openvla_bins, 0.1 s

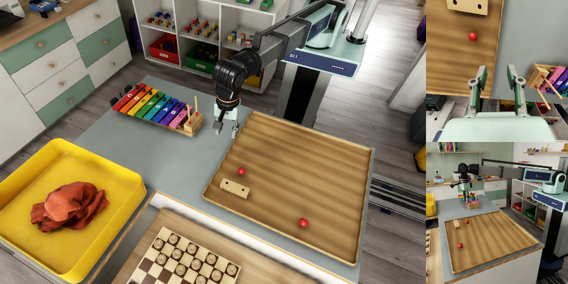R 44 -36 888, 0 64 77, -96 -22 18, 41. Camera 812, 0 -65 -76

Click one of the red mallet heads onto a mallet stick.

138 144 130 128 125 124 110
